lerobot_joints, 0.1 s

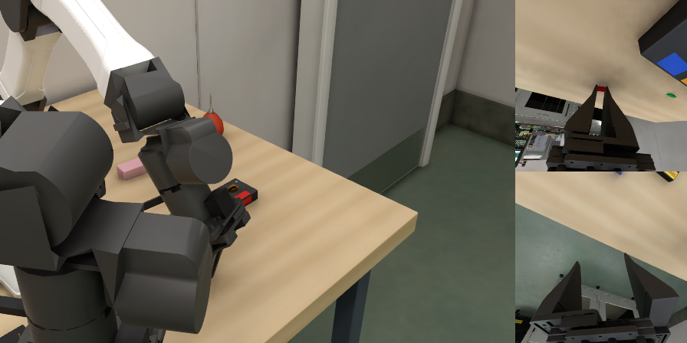R joints 1 26 72 83 89 -2, 397 -295 972, -3 2 -100, -5 100 2, 75. L joints 38 38 79 36 101 21, 463 5 864, 46 -12 -88, 26 97 0, 13. Camera 604 -558 1400, -10 84 -54, 99 14 2
{"right_j1.pos": 0.6, "right_j2.pos": 26.3, "right_j3.pos": 72.1, "right_j4.pos": 83.1, "right_j5.pos": 89.0, "right_j6.pos": -2.0, "right_grip.pos": 100, "left_j1.pos": 38.1, "left_j2.pos": 38.3, "left_j3.pos": 79.5, "left_j4.pos": 36.0, "left_j5.pos": 100.8, "left_j6.pos": 20.7, "left_grip.pos": 18}

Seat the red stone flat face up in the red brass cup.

{"right_j1.pos": 0.6, "right_j2.pos": 26.3, "right_j3.pos": 72.1, "right_j4.pos": 83.1, "right_j5.pos": 89.0, "right_j6.pos": -2.0, "right_grip.pos": 100, "left_j1.pos": 37.3, "left_j2.pos": 38.1, "left_j3.pos": 78.3, "left_j4.pos": 40.0, "left_j5.pos": 99.3, "left_j6.pos": 18.2, "left_grip.pos": 17}
